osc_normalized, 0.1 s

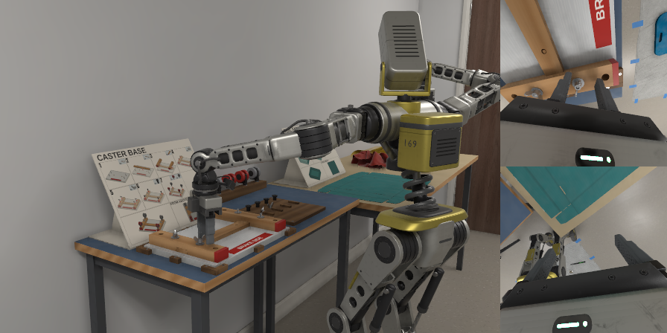R 292 -408 319, 0 0 -100, 0 -100 0, 110. L 118 670 67, 0 0 -100, -100 8 0, 44. Base. Camera -991 1247 506, 82 -53 -19, -54 -84 0

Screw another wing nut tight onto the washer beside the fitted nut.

[0.000, 0.000, 0.000, 0.000, 0.000, 0.000, -1.00, -0.079, -0.005, 0.006, 0.001, 0.000, 0.062, 0.19, 0.000, 0.000, 0.000]
